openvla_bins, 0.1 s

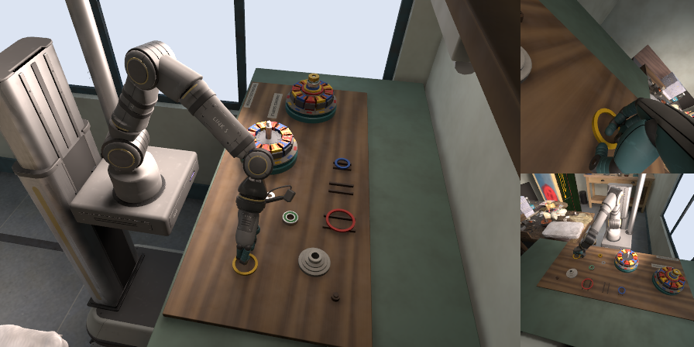R -27 186 888, 0 72 70, -33 66 -68, 6, tips 15 26 90, 15 53 92, 6 36 62. Base. Camera 765, 0 -72 -69

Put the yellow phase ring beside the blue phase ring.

128 128 128 128 128 128 1 128 128 128 128 127 128 128 128 128 128 128 128
